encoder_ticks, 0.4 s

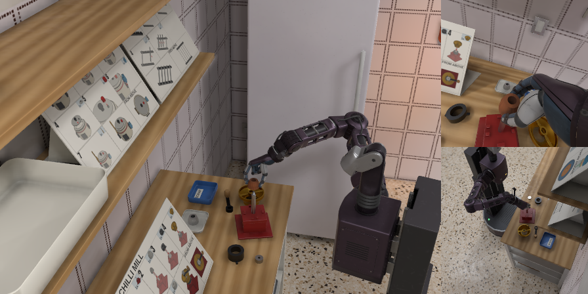R joints 129 63 -116 124 85 -47 71, 471 -131 205, 2 44 -90, 100 6 5, 35, tips 13 14 105, 20 62 105, 5 62 105, -8 35 48, -18 35 43. Torso joints 598. Base. Camera -122 1212 1281, 40 -75 -53, -89 -46 -3
3515,2768,729,3457,3015,1510,2857,35,13,14,105,20,62,105,5,62,105,-8,35,48,-18,35,43,598,0,0,2048

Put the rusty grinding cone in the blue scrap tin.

3459,2701,728,3315,2984,1522,2881,20,14,32,102,19,53,104,5,55,103,-8,35,47,-18,34,43,598,0,0,2048
